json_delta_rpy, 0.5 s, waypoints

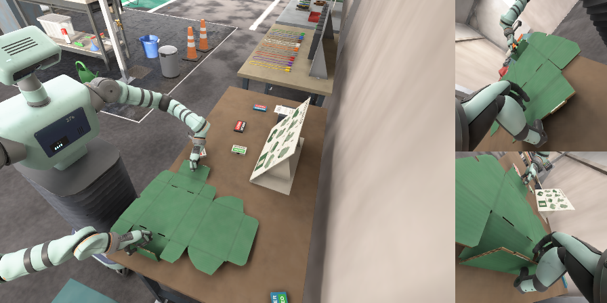R 552 -143 854, 30 3 -95, 39 91 15, 21, tips 17 16 89, 13 65 92, 6 35 64. L 494 276 824, 14 -11 -98, -27 95 -15, 26, tips 13 -13 91, 13 -65 91, 5 -36 62. Base. Camera 942 -302 1695, -31 62 -72, 88 48 4

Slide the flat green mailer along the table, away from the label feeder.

{"right": {"position": {"x": -0.8, "y": 0.2, "z": 1.8}, "grip": 0.23, "thumb": {"thumb_x": 1.7, "thumb_y": -0.6, "thumb_z": -2.5}, "index": {"index_x": -0.1, "index_y": 0.2, "index_z": 0.0}, "middle": {"middle_x": -1.0, "middle_y": -1.3, "middle_z": 0.0}}, "left": {"position": {"x": -0.1, "y": -0.2, "z": 0.6}, "rotation": {"roll": -0.1, "pitch": 0.0, "yaw": 0.0}, "grip": 0.30, "thumb": {"thumb_x": 1.6, "thumb_y": -1.3, "thumb_z": -0.6}, "index": {"index_x": -0.2, "index_y": 0.4, "index_z": 0.1}, "middle": {"middle_x": 0.0, "middle_y": 0.0, "middle_z": -0.1}}, "base": {"forward": 0.1, "left": -0.2, "turn_left": 0.0}}
